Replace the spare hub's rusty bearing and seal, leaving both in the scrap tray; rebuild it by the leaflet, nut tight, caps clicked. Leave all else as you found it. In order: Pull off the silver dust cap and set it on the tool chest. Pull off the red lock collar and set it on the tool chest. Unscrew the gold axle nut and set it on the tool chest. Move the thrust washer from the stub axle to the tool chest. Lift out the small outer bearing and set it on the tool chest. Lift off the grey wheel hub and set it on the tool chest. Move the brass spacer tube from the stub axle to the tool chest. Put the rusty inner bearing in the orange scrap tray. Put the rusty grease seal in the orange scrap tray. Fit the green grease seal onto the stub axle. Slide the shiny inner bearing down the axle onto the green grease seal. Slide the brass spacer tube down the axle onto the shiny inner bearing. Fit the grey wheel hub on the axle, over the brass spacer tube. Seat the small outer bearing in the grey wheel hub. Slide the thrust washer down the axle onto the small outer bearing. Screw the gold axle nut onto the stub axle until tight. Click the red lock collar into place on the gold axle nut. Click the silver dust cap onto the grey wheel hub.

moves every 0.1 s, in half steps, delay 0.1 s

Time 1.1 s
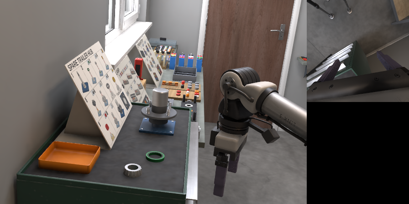C519 R549616451500600500457500410110e610579387

hold
B501499501
B502496502
B505491504
B507487506
B510482508
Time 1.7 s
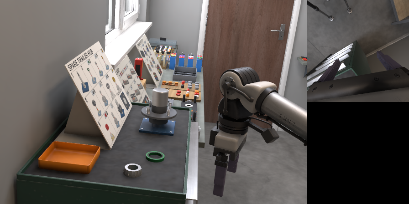C519 R549616452500600500457500410110e610579388

B512478510
B515474512
B517471514
B519467515
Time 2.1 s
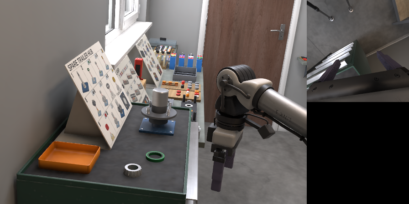C519 R548616458500600500460500408110e611579398

B521464516
B523461518
B524459519
B525457520
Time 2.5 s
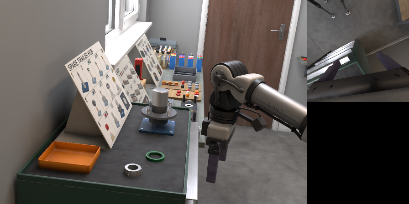C519 R545616467500600500465500406110e611579411

B526455521
B527454522
B528453522
B528453522
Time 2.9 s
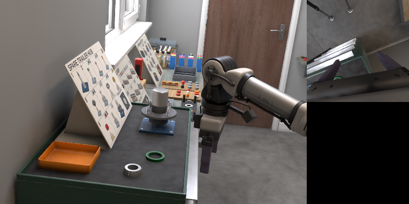C519 R542616479500600500470500405110e611579426

B528453522
B527453522
B527454521
B526455521
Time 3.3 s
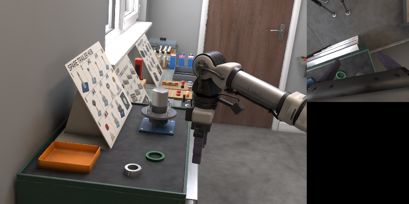C519 R537616490500600500476500403110e609579442

B525457520
B524459519
B522462517
B520465516
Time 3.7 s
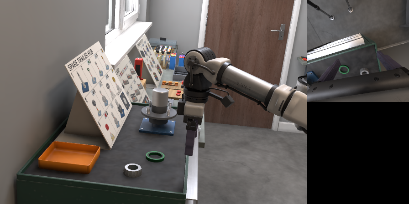C519 R532616501500600500481500402110e607579456

B518468515
B517471514
B515475512
B512479510
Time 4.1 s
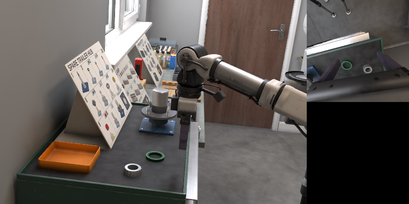C519 R529616508500600500486500401110e605579466

B509484507
B507488505
B504492503
hold
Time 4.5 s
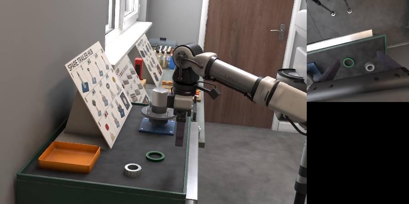C519 R527616512500600500487500401110e604579470

hold
hold
hold
hold
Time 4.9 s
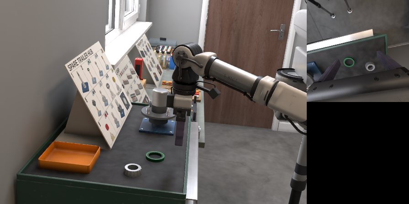C519 R527616512500600500488500401110e605579470

hold
hold
E502500
E519504
E548511
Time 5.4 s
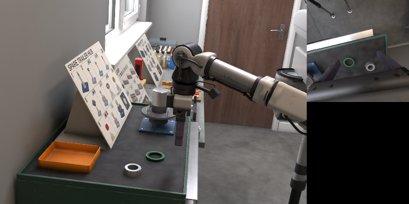C519 R527616512500600500488500401110e604579470

E584520
E611527
E621529
E611526
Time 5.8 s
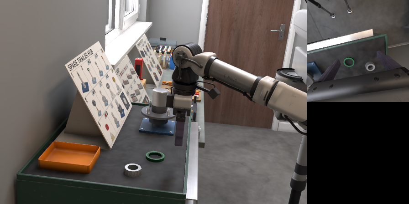C519 R527616512500600500488500401110e604579470

E583519
hold
hold
hold
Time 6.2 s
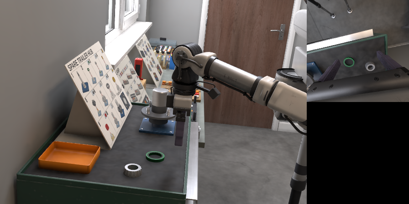C519 R527616512500600500488500401110e604579470

hold
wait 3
R496492523500500500466
R491482549
R484472580
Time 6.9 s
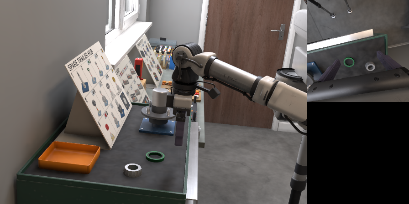C519 R526615514500600500488500401108e602577471

R482466598
R479462609
R480462611e430452544
R480462611500498500500
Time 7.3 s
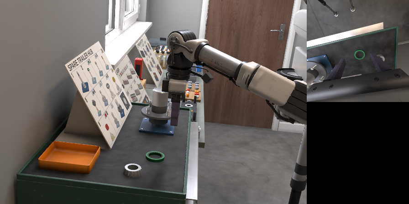C519 R523608534500600500488500401076e588569478

R480464613
R478466613
R478468613502500500500
R480470613e425480568
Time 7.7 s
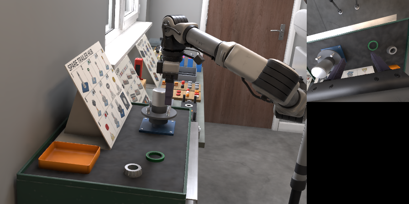C519 R519601557500600499489499401076e573561491

R480474613e419494573
R480482613
R479494607
R485510584
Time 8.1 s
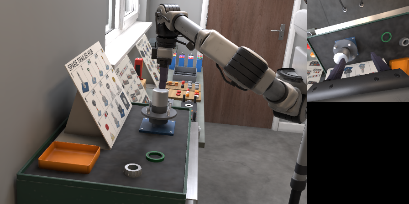C519 R515596579500600500489500401076e559559506

R490524553
R495522525
R499512508
R500504500
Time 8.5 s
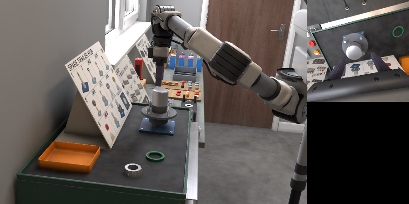C519 R513600589500600500489500401076e555560511

R500502498500498500500
hold
R500500500
hold
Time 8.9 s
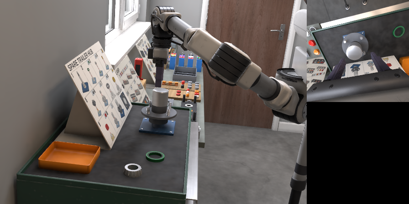C519 R513600589500600500489500401076e555560511

hold
R507506511500502500500e490516501
R514516519500504500500e478532504
R512538517e478540500
R505556506e487534491
R502560500
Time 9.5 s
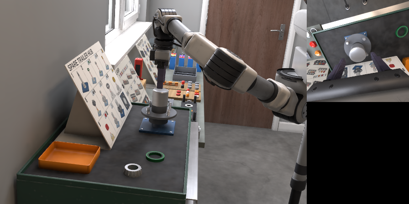C519 R515605592500600500488500401076e551566511

R500550500500500500460
R500532500500500500460
R500516502500500500460
R500504500
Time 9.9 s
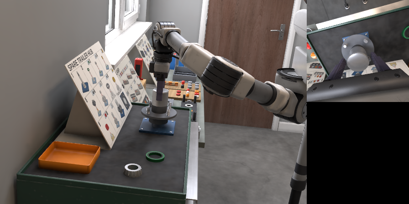C519 R515614592500600500488500401073e550569510

R500500500500500500460
R500500500502500500490
R500500500500500500490
R500500500500500500490
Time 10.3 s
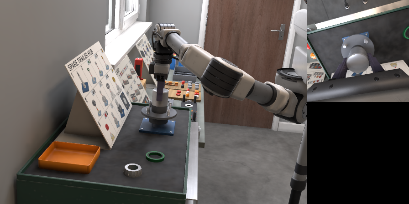C519 R515614592500600500488500401057e550570509

hold
hold
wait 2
R500484500
R500466500
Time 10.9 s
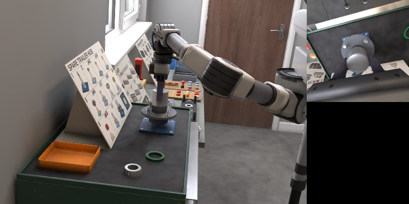C519 R515614592500600500488500401057e550569509

R500434500
R500420498
R494432481
R486462459
